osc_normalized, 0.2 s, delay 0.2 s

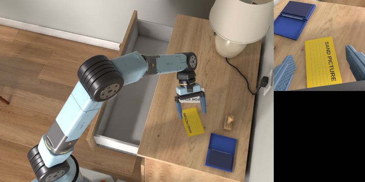R 520 -516 1013, -66 -37 -65, -48 88 0, 94. Camera -65 -463 2261, 44 15 -88, 27 -96 -2

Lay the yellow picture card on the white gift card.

[-0.023, -0.014, -0.099, 0.007, -0.011, -0.001, -1.00]
